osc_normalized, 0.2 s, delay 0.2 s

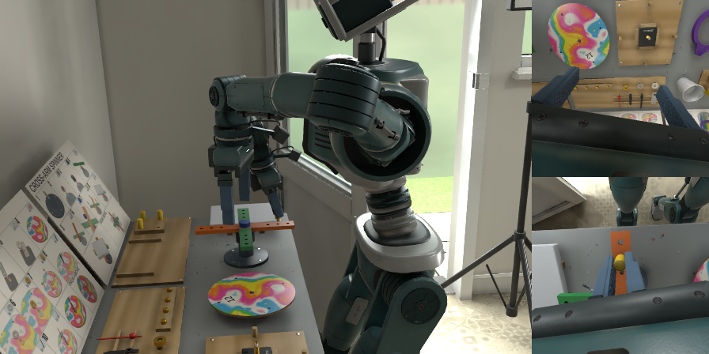R 217 -146 945, -25 -5 -97, -18 98 0, 14. L 318 229 1108, 0 0 -100, 27 96 0, 110. Base. Camera 321 1279 1507, -5 -95 -31, -100 7 -3

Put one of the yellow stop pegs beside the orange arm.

[-0.001, 0.000, -0.029, 0.000, 0.000, 0.000, 1.00, 0.000, 0.000, 0.000, 0.000, 0.000, 0.000, -1.00, 0.000, 0.000, 0.000]
